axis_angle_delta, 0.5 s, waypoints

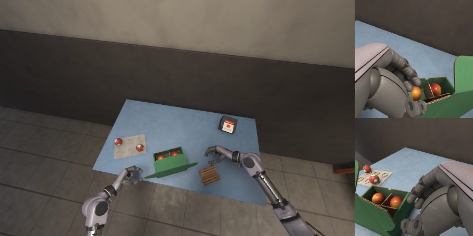R 353 -226 220, -14 73 -67, 98 18 0, 26, tips 15 26 125, 22 68 125, 5 67 125, -11 40 66, -27 38 60. L 341 165 231, -4 -81 -59, -100 1 5, 24, tips 15 -27 125, 22 -66 125, 5 -66 125, -11 -40 66, -27 -37 60. Base. Head -12 60. Camera 225 -14 978, 49 -10 -87, -21 -98 0

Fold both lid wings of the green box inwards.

right position: 0.0 0.0 0.0; gripper: 2.6; thumb: 0.0 0.0 0.0; index: 0.0 0.0 0.0; middle: 0.0 0.1 0.0; ring: 0.0 0.0 0.0; little: 0.0 0.0 0.0
left position: -1.0 0.6 -2.0; rotation: 0.82 -0.51 -0.26 7.0; gripper: 2.4; thumb: 0.0 0.0 -0.1; index: 0.0 -0.1 0.0; middle: 0.0 0.0 0.0; ring: 0.0 0.0 0.0; little: 0.0 0.0 0.0
base: 0.0 0.0 0.0
